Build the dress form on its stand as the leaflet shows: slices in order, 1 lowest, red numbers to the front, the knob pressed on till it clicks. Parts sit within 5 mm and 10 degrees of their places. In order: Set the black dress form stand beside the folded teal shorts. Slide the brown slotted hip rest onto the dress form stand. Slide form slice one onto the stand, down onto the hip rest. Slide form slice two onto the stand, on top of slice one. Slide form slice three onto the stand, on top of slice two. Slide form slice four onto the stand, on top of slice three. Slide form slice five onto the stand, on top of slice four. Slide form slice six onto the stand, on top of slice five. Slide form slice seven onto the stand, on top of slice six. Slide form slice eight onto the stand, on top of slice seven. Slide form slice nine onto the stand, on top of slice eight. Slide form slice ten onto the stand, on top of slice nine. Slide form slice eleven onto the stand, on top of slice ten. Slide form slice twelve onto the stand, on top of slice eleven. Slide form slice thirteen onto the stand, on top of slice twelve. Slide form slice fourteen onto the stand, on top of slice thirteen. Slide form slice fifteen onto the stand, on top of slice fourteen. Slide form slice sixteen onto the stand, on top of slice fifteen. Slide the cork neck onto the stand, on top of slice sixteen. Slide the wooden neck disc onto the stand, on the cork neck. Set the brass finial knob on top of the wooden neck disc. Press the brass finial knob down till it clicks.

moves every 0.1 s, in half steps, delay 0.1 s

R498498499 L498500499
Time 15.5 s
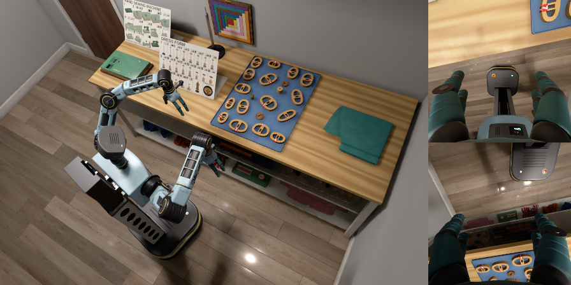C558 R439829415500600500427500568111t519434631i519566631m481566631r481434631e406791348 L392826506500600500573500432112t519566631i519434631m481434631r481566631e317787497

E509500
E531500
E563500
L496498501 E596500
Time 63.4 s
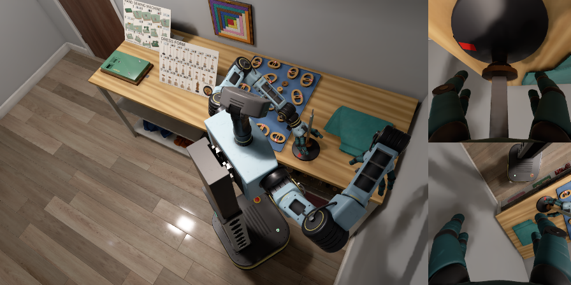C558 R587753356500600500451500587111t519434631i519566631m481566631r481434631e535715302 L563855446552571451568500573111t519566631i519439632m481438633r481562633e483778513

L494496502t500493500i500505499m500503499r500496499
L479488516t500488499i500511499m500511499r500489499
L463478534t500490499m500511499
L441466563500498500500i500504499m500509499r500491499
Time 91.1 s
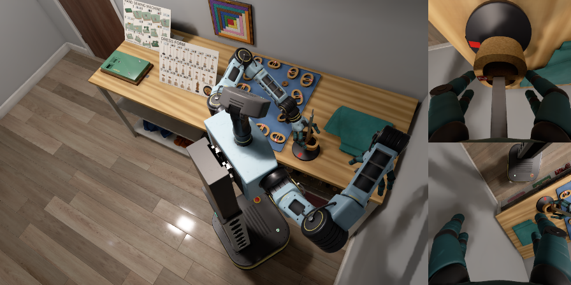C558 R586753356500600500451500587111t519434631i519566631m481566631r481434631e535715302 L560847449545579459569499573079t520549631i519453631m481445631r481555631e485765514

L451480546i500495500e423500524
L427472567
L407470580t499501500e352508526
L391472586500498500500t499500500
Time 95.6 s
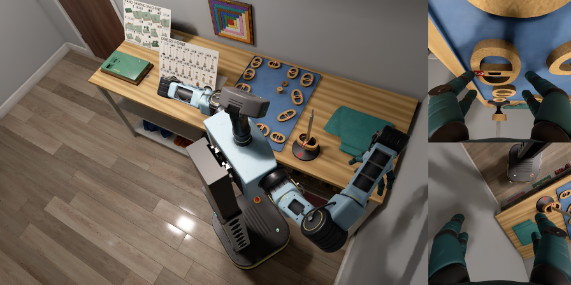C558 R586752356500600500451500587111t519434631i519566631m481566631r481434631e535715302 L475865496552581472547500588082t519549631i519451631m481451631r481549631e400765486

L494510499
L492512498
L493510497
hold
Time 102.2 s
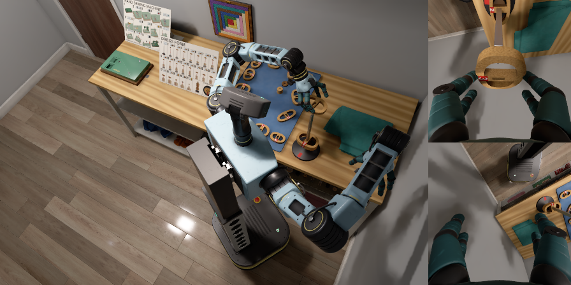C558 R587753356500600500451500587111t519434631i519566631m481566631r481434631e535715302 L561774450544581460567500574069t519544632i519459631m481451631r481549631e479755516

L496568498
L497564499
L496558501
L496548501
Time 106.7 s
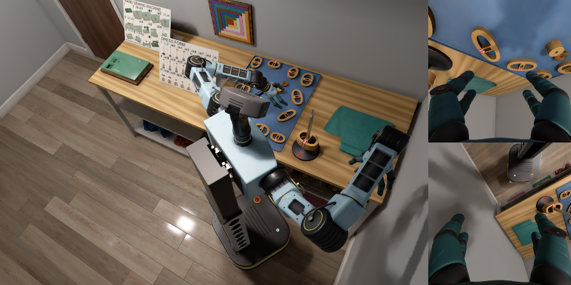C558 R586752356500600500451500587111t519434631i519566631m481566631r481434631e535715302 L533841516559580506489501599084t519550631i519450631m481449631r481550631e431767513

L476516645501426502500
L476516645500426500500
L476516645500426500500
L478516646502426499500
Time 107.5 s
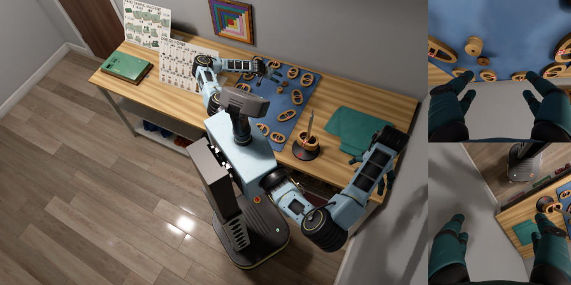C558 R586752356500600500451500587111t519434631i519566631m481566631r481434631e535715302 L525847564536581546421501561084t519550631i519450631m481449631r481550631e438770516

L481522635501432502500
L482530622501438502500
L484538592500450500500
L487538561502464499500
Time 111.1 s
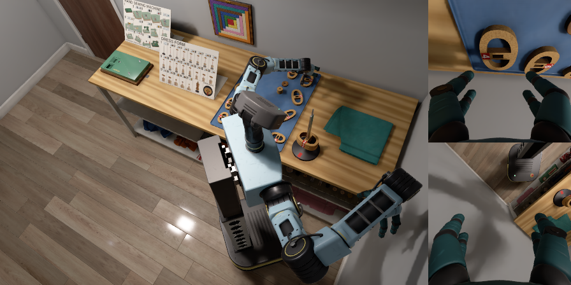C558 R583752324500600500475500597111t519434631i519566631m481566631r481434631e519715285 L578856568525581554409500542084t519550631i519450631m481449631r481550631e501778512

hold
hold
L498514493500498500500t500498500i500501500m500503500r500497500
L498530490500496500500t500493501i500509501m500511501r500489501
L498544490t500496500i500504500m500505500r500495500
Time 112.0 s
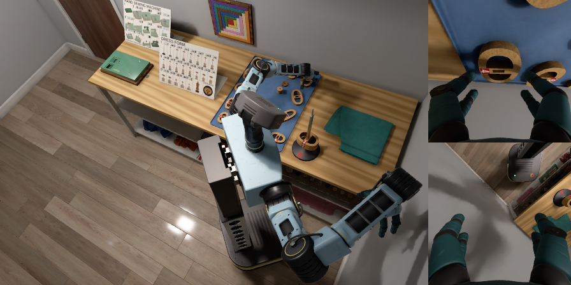C558 R583752324500600500475500597111t519434631i519566631m481566631r481434631e519715285 L578865567523581554408500540080t519548631i519452631m481452631r481547631e504782510

Li500499500
hold
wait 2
Lt500493500i500509500
Lt500491500i500513500
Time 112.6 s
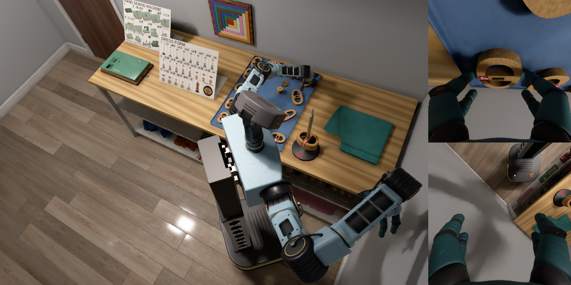C558 R583752324500600500475500597111t519434631i519566631m481566631r481434631e519715285 L578867567524581554408500540081t519549631i519451631m481452631r481548631e505784509

hold
hold
Lt500496500i500508500
Lt500494499i500512500
Lt500492499i500515499
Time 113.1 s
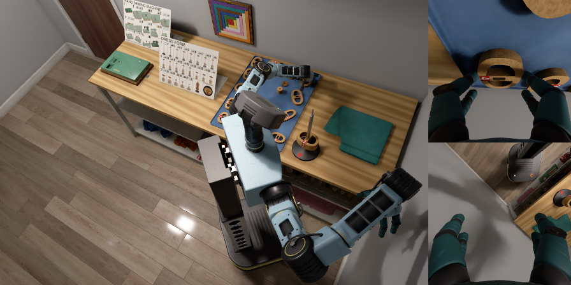C558 R583752324500600500475500597111t519434631i519566631m481566631r481434631e519715285 L578867567524581554408500540065t519542631i519461631m481452631r481548631e505784509

Lt500491499i500518499
Lt500489499i500520498
Lt500487499i500520497
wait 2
L499476499
L498450496
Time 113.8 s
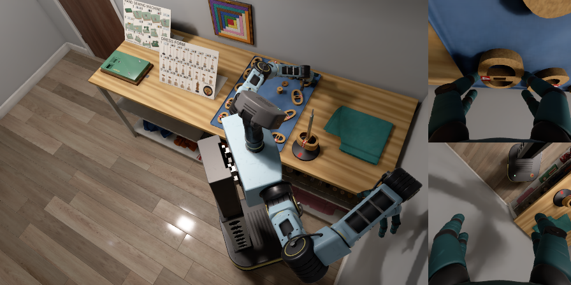C558 R583752324500600500475500597111t519434631i519566631m481566631r481434631e519715285 L578867567524581554408500540063t519542631i519462632m481452631r481548631e505784509

L501422484500506500500
L503404467500514500500
L506398440500526500500
L507400415500536500500
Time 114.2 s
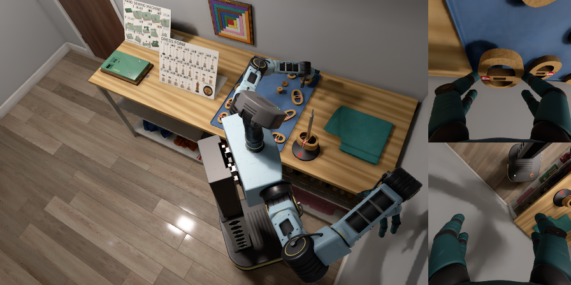C558 R583752324500600500475500597111t519434631i519566631m481566631r481434631e519715285 L579858565525581553409500542063t519542631i519462632m481452631r481548631e500779512

L509404398500544500500
L509408389500548500500
L510410388500550500500
L511412386500550500500
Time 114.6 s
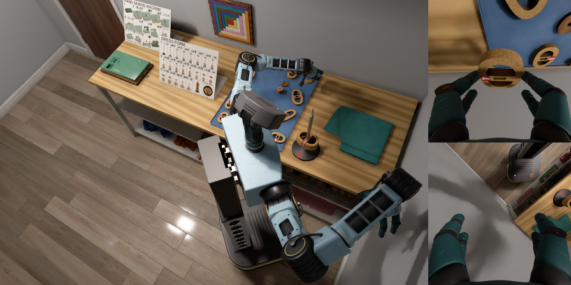C558 R583752324500600500475500597111t519434631i519566631m481566631r481434631e519715285 L580842551536581547420500560063t519542631i519462632m481451631r481548631e489772515

L511412386500550500500
L511410386500550500500
L511410386499550501500
L511410386499552501500
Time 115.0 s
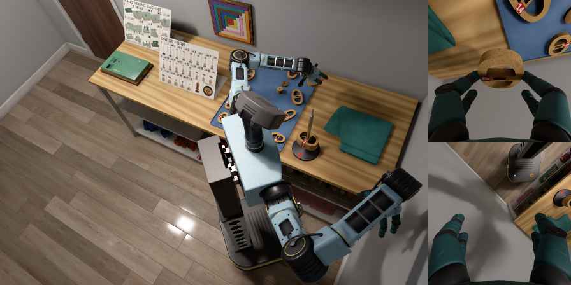C558 R583752324500600500475500597111t519434631i519566631m481566631r481434631e520715285 L583828533547581536439500580063t519542631i519462632m481451631r481548631e482768516

L513410385499552501500
L511412386500552500500
L513412385499552499500
L513412385499550499500
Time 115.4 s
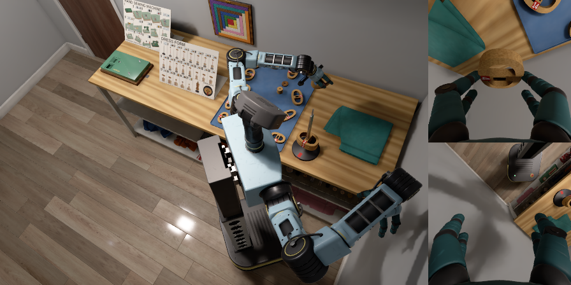C558 R583752324500600500475500597111t519434631i519566631m481566631r481434631e520715285 L585814515554581522463499593063t519542631i519462632m481451631r481548631e480766516

Re500500500 L514410386499550499500e526484502
L514410386500550500500
L513410388499552501500
L511410386499552501500
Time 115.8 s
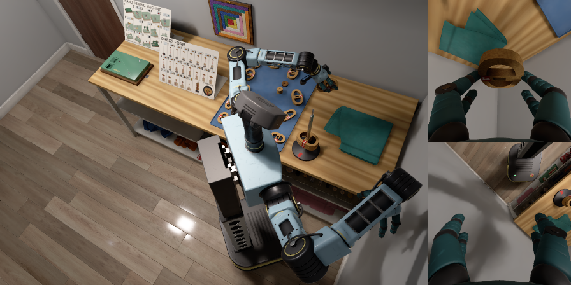C558 R583752324500600500475500597111t519434631i519566631m481566631r481434631e520715285 L588800497559581506490500599063t519542631i519462632m481451631r481548631e483764516

L513410385500552500500
L513410385499552499500
L514412386499550499500
L513414385499550499500
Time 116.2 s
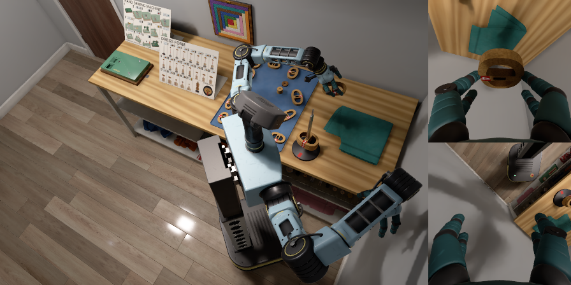C558 R583752324500600500475500597111t519434631i519566631m481566631r481434631e519715285 L590786478558581490518500598063t519542631i519462632m481451631r481548631e491761515

L513424382500548500500
L514434378500548500500
L514454375500544500500e583474468
L514474375499540499500
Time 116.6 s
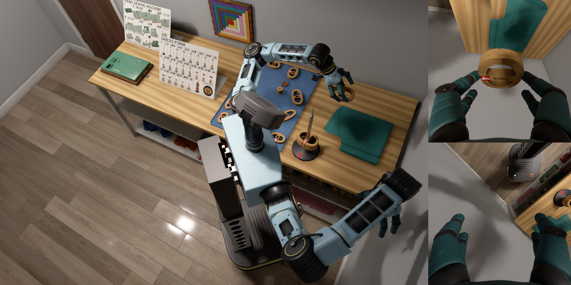C558 R583753324500600500475500597111t519434631i519566631m481566631r481434631e519715285 L593774459553581475543500590063t519542631i519462632m481451631r481548631e504758512

L512490376499536499500
L511500383499532499500
L508504402499526499500
L505506426499520499500
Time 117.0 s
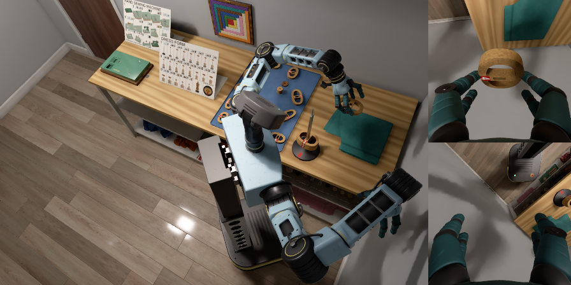C558 R583753324500600500475500597111t519434631i519566631m481566631r481434631e519715285 L595771439546581465561500579063t519542631i519462632m481451631r481548631e517755506

L502504456
hold
hold
hold
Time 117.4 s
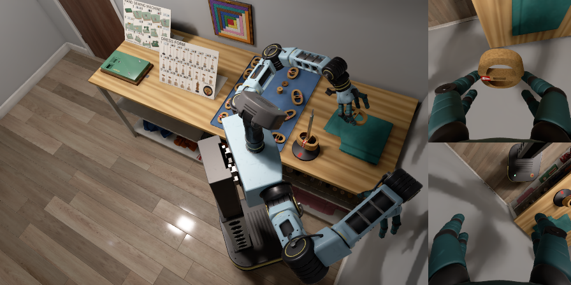C558 R583753323500600500475500597111t519434631i519566631m481566631r481434631e519715285 L596771430543581461568500574063t519542631i519462632m481451631r481548631e523755503

hold
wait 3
L496498502
hold
hold
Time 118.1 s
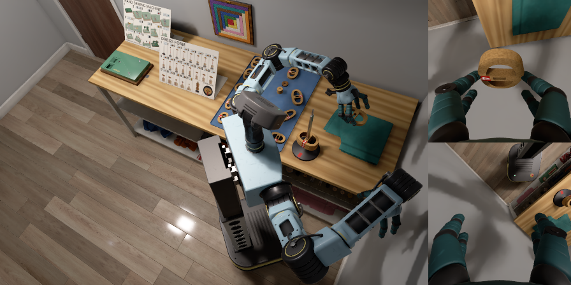C558 R583753324500600500475500597111t519434631i519566631m481566631r481434631e519715285 L596772430544581460568500574063t519542631i519462632m481451631r481548631e523755503

L496500502
hold
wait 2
B497503500
B490510500
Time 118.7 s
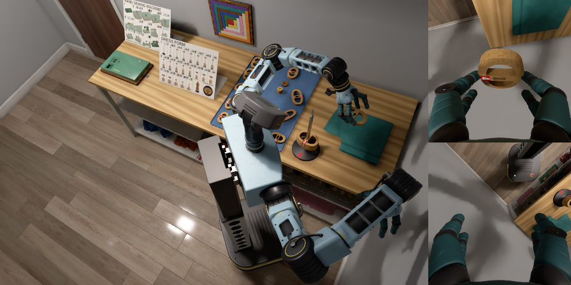C558 R583753324500600500475500597111t519434631i519566631m481566631r481434631e519715285 L596772430544581460568500574063t519542631i519462632m481451631r481548631e522755503

L494498503500500500500 B479521499
B469531499
B463537499
B460540499
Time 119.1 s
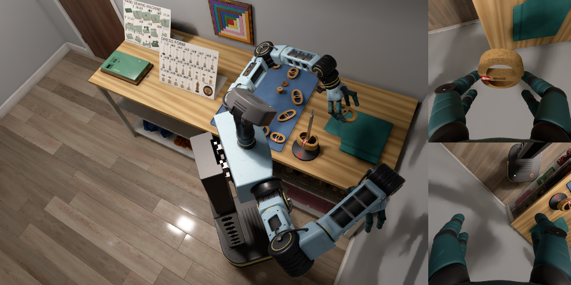C558 R571753330499600500475500597111t519434631i519566631m481566631r481434631e509715290 L584772436543581460568500573063t519542631i519462632m481451631r481548631e512755509

B461539499
B465535499
B473527499
B483517500
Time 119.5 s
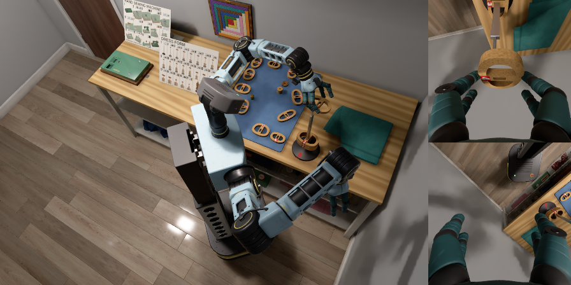C558 R550752343500600500475500597111t519434631i519566631m481566631r481434631e489715302 L563771449543581460568500573063t519542631i519462632m481451631r481548631e493755521

hold
hold
hold
hold
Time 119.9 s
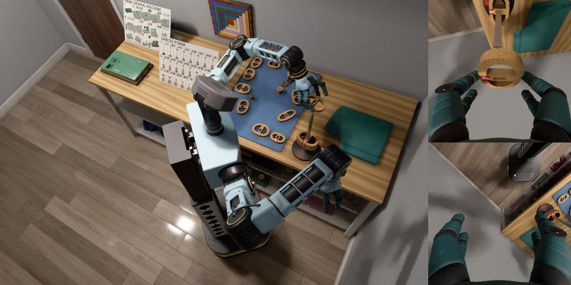C558 R548753344500600500475500597111t519434631i519566631m481566631r481434631e484715306 L561772450543581460568500573063t519542631i519462632m481451631r481548631e488755524

hold
hold
hold
hold
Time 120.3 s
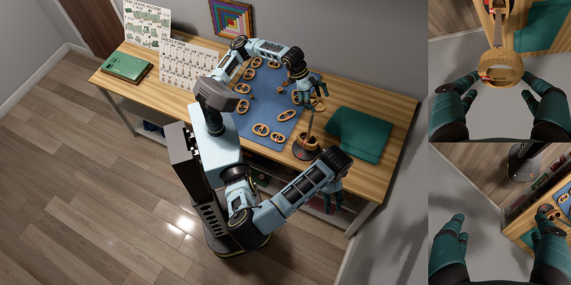C558 R547752344500600500475500597111t519434631i519566631m481566631r481434631e484715305 L561771450543581460568500573063t519542631i519462632m481451631r481548631e488755524

hold
hold
hold
hold
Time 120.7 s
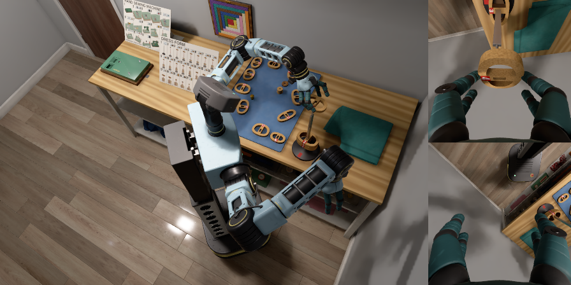C558 R548753344500600500475500597111t519434631i519566631m481566631r481434631e484715305 L561772450543581460568500573063t519542631i519462632m481451631r481548631e488755524

hold
L497502500
L497514497499502501500
L494530495497502500500
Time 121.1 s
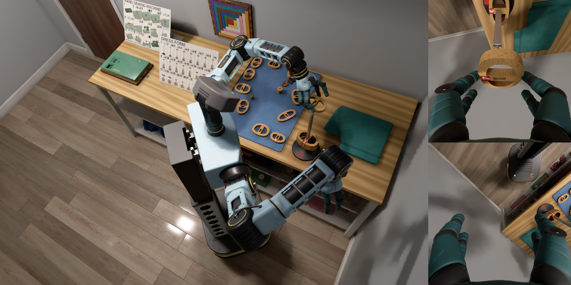C558 R547753344500600500475500597111t519434631i519566631m481566631r481434631e484715305 L561772450543581460568500573063t519542631i519462632m481451631r481548631e488755524

L491544495497502500500
L493556496497502500500
L494562497
L496564499
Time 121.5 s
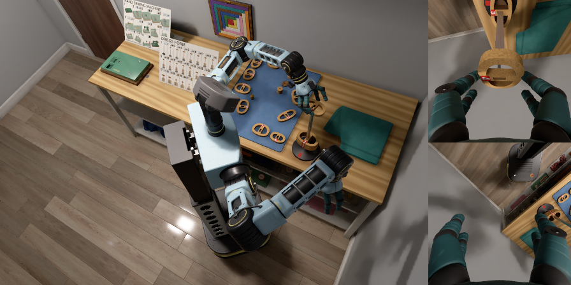C558 R548753344500600500475500597111t519434631i519566631m481566631r481434631e484715305 L560779449542580458569501572063t519542631i519462632m481451631r481548631e487758525

L497558500
L497552500
L497542500
L497536500
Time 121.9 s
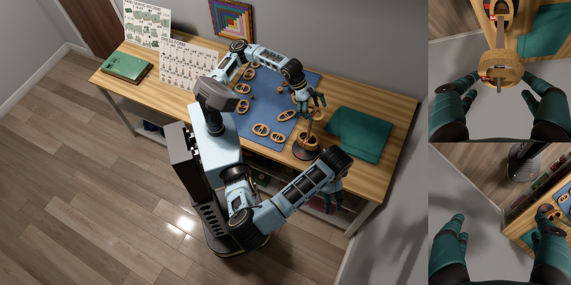C558 R548753344500600500475500597111t519434631i519566631m481566631r481434631e484715305 L560789449542580458569502572063t519542631i519462632m481451631r481548631e486762526

L497536500
L496542502
L497558500
L497576500
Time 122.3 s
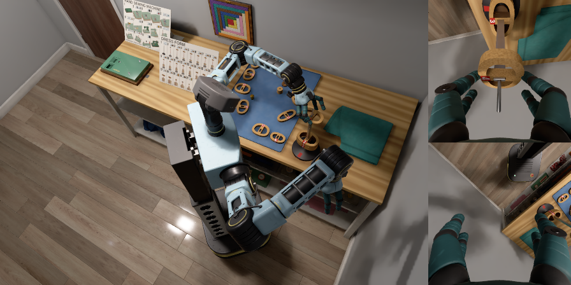C558 R548753344500600500475500597111t519434631i519566631m481566631r481434631e484715305 L560795449542580458569501572063t519542631i519462632m481451631r481548631e485764526

L497590500
L496598502
L496600502e496530499
L497602500
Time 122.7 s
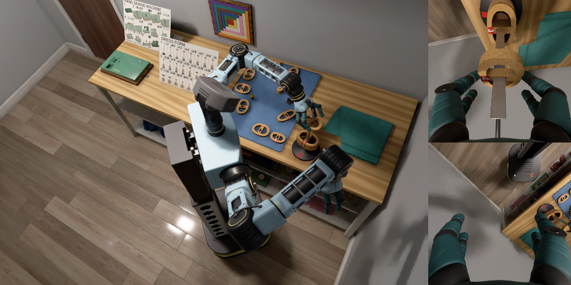C558 R548753344500600500475500597111t519434631i519566631m481566631r481434631e484715305 L560809449542580458569502572063t519542631i519462632m481451631r481548631e484770527

L497602500
L497602500
L496600502
L497592500
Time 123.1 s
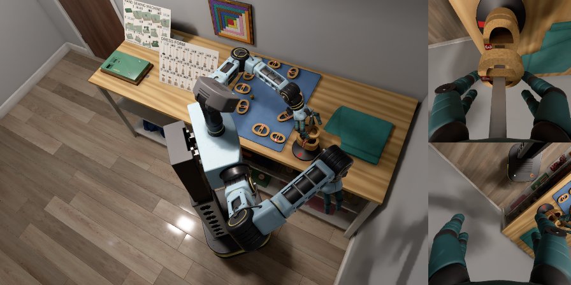C558 R548753344500600500475500597111t519434631i519566631m481566631r481434631e484715306 L560826449542580458569502572063t519542631i519462632m481451631r481548631e483775526

L496576502
L497556500
L497534500
hold
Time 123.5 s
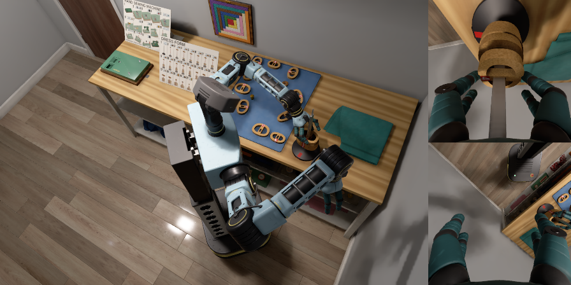C558 R548753344500600500475500597111t519434631i519566631m481566631r481434631e484715306 L560838449542580458569502572063t519542631i519462632m481451631r481548631e483781525

hold
L497500500
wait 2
Lt500499500i500501500
L496496502t500501500i500501500
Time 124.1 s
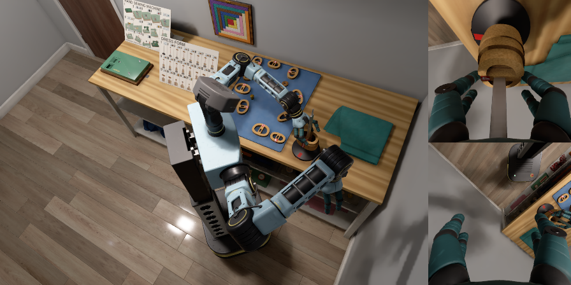C558 R548753344500600500475500597111t519434631i519566631m481566631r481434631e484715305 L560839449542580458569502572063t519542631i519462632m481451631r481548631e483782525

Lt500502500i500498500m500498500r500502500
L493494505t500503500i500497500m500496500r500504500
L481490518m500499500r500501500
L464484535t500502500m500503500r500498500
